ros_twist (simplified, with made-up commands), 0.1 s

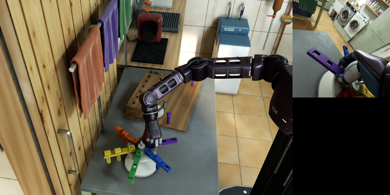R 570 -152 122, -1 0 -100, 2 100 0, 16, tips 11 24 104, 19 53 105, 4 53 105, -9 36 47, -18 35 43. Base. Camera 857 640 1093, -22 -73 -65, -96 27 2

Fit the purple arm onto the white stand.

twist: {linear: {x: 0.000, y: 0.000, z: -0.009}, angular: {x: 0.00, y: 0.00, z: 0.00}}
gripper: {position: 0.002}
thumb: {thumb_x: 0.000, thumb_y: 0.000, thumb_z: 0.000}
index: {index_x: 0.000, index_y: 0.000, index_z: 0.000}
middle: {middle_x: 0.000, middle_y: 0.000, middle_z: 0.000}
ring: {ring_x: 0.000, ring_y: 0.000, ring_z: 0.000}
little: {little_x: 0.000, little_y: 0.000, little_z: 0.000}
cmd_vel: {linear: {x: 0.000, y: 0.000}, angular: {z: 0.00}}
